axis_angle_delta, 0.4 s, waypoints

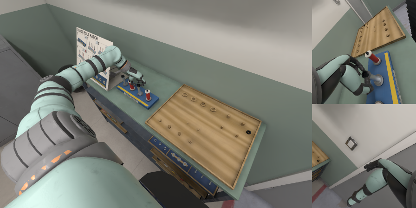R 405 -350 508, 0 0 -100, 100 0 0, 81, tips 13 -10 103, 18 89 104, 3 90 105. L 429 498 90, -1 1 -100, -57 82 2, 13, tips 15 -21 90, 15 -57 92, 5 -36 62. Base. Head 40 47. Camera 98 53 582, 45 44 -77, 64 -76 -6

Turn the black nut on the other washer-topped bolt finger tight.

right position: 0.0 0.0 0.0; rotation: -0.98 -0.02 -0.21 0.1
left position: 0.0 0.1 0.1; rotation: 0.00 -0.01 1.00 48.2; gripper: 1.2; thumb: 0.0 0.1 0.1; middle: 0.0 0.0 0.0
base: 0.0 0.0 0.0
